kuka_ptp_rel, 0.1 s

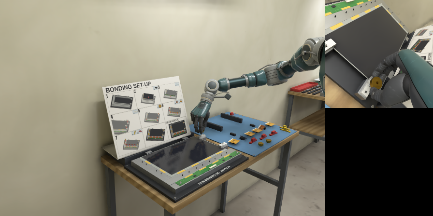R joints -7 65 -3 88 98 -58 -63, 435 -413 70, 1 0 -100, 65 76 0, 18, tips 15 30 124, 24 63 125, 7 63 125, -10 43 56, -22 41 51. Torso joints 783. Base. Camera 693 796 565, -5 -95 -30, -100 5 1

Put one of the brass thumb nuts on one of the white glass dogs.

PTP_REL {A1 0.27, A2 -0.41, A3 -0.32, A4 -0.41, A5 -0.22, A6 0.06, A7 -0.33}
GRIP(3.5)
